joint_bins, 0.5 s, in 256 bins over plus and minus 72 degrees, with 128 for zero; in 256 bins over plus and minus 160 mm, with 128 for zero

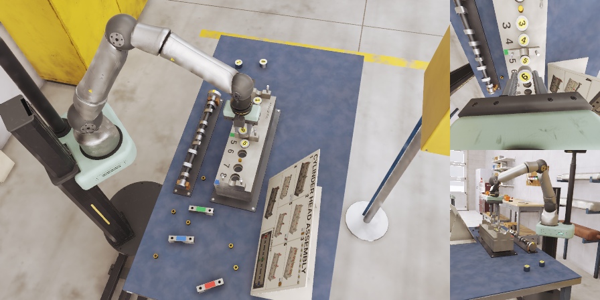R joints 13 32 -37 92 21 64 84, 458 -343 217, 0 0 -100, 65 -76 0, 31. Torso joints 574. Base. Camera 64 -971 1347, 23 46 -86, 83 -55 -7

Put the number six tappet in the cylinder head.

136 135 131 135 134 115 118 50 128 128 128 128
